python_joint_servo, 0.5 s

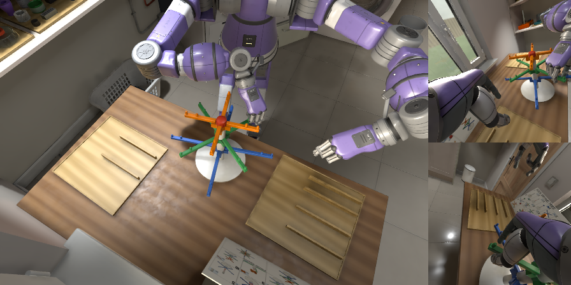R joints 95 28 -87 129 44 -79 66, 383 47 197, 0 0 -100, 82 58 0, 14, tips 15 26 125, 15 68 126, 7 42 72, -10 40 65. L joints 110 49 -80 62 127 -79 -47, 561 238 318, -17 -21 -96, -46 88 -11, 25, tips 15 -19 125, 15 -75 125, 6 -44 74, -10 -40 66. Torso joints 478. Base. Camera 930 -16 918, -51 -8 -86, -14 99 -1
right.servo_j([1.652, 0.492, -1.513, 2.246, 0.761, -1.382, 1.152])
right.gripper.move(0.014)
right.move_thumb(0.015, 0.026, 0.125)
right.move_index(0.015, 0.068, 0.126)
right.move_middle(0.007, 0.042, 0.072)
right.move_ring(-0.010, 0.040, 0.065)
left.servo_j([1.918, 0.858, -1.402, 1.080, 2.209, -1.385, -0.817])
left.gripper.move(0.025)
left.move_thumb(0.015, -0.019, 0.125)
left.move_index(0.015, -0.075, 0.125)
left.move_middle(0.006, -0.044, 0.074)
left.move_ring(-0.010, -0.040, 0.066)
torso.move(0.478)
base.move(0.000, 0.000, 0.000)

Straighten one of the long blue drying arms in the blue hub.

right.servo_j([1.717, 0.509, -1.489, 2.267, 0.869, -1.323, 1.044])
right.move_middle(0.006, 0.043, 0.074)
right.move_ring(-0.010, 0.041, 0.066)
left.move_thumb(0.015, -0.020, 0.125)
left.move_index(0.015, -0.074, 0.125)
left.move_middle(0.005, -0.044, 0.074)
